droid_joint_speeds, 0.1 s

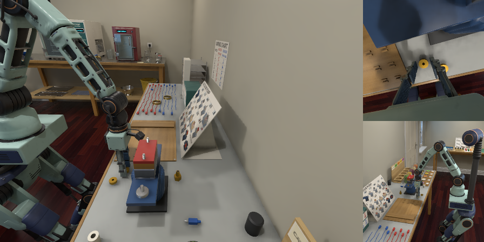R joints 11 29 0 119 1 32 -11, 442 -77 21, 0 0 -100, -1 -100 0, 42. Torso joints 336. Base. Camera 631 -600 514, 6 88 -47, 100 -5 3

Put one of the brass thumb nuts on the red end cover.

[-0.02, 0.02, 0.00, -0.03, 0.00, 0.03, 0.02, 0.83, 0.000, 0.000, 0.000, 0.00]
